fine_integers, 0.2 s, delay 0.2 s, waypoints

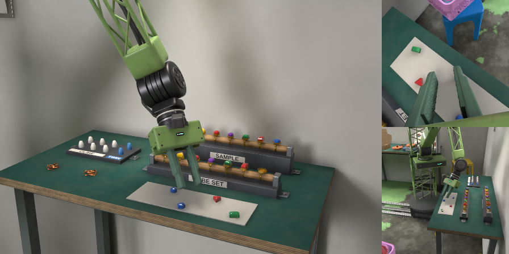R 885 -43 50, 23 -54 -81, -93 -37 -2, 28. Camera 816 -831 432, 8 95 -30, 100 -9 0
88528,-4315,5020,22344,-15294,7363,2767

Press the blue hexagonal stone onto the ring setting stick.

86624,-5380,2820,21072,-16372,6983,2767
